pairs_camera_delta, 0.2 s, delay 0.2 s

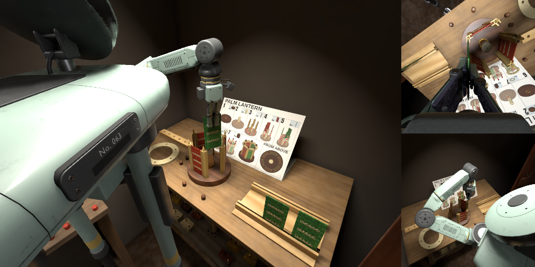R 44 -44 687, 7 85 52, -30 -48 82, 3. Base. Camera 631, -7 -85 -52

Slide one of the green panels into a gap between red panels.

position x=+2 y=+10 z=+6 rotation rx=+0.5 ry=-0.3 rz=+0.4 grip=-3 | base forward=+0 left=+0 turn_left=+0.0
